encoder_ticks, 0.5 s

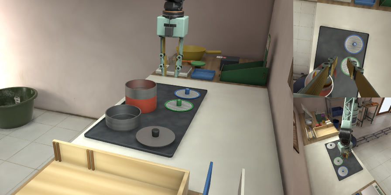R joints 36 62 70 3 47 -38, 828 -572 137, 3 1 -100, 0 -100 -1, 44. Torso joints 253. Base. Camera -283 -877 487, 86 33 -39, 36 -93 1
2461,2756,2842,2077,2582,1615,44,253,0,0,2048

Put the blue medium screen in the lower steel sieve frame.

2462,2888,2593,2078,2677,1617,44,253,0,0,2048
